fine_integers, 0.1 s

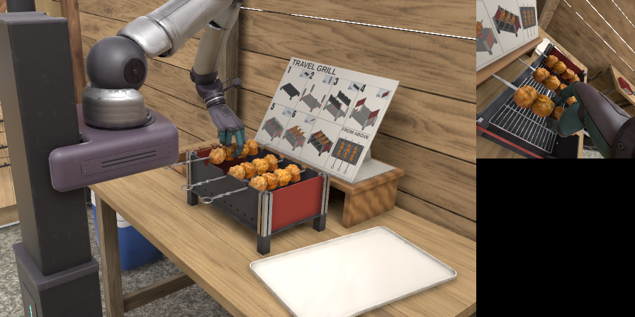R 477 177 175, 2 0 -100, 2 -100 0, 23, tips 15 25 124, 24 58 125, 7 67 125, -10 43 56, -22 42 51. Base. Camera -339 -897 686, 57 73 -37, 79 -61 2
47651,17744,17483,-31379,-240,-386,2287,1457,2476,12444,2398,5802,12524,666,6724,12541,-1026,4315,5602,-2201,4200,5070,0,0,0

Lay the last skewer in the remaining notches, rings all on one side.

47750,17623,16106,-31360,-269,-501,842,1515,3701,12149,2307,5337,12379,609,5996,12296,-1039,4342,5594,-2151,4171,5089,5,20,-1
